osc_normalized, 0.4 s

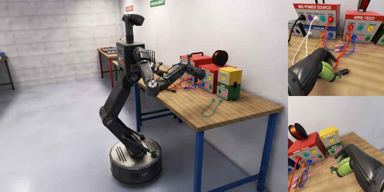R 459 -355 1022, 42 67 -61, 84 -54 -1, 18, tips 15 23 125, 15 70 126, 6 44 75, -10 40 67, -22 39 60. L 382 2 895, 28 -53 -80, -89 -45 -1, 23, tips 15 -20 124, 15 -73 125, 6 -43 74, -10 -41 65, -21 -39 60. Base. Camera -471 -1698 1457, 31 89 -34, 94 -34 -5

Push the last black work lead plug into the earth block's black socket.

[0.000, 0.002, 0.001, 0.000, 0.000, 0.000, 0.61, 0.000, 0.000, 0.000, 0.000, 0.000, 0.000, 0.000, 0.000, 0.000, 0.000, 0.000, 0.000, 0.000, 0.000, 0.000, 0.011, -0.076, -0.278, 0.000, -0.005, 0.012, 0.52, 0.000, 0.000, 0.000, 0.000, 0.000, 0.000, 0.000, 0.000, 0.000, 0.000, 0.000, 0.000, 0.000, 0.000, 0.000, 0.000, 0.000, 0.000]
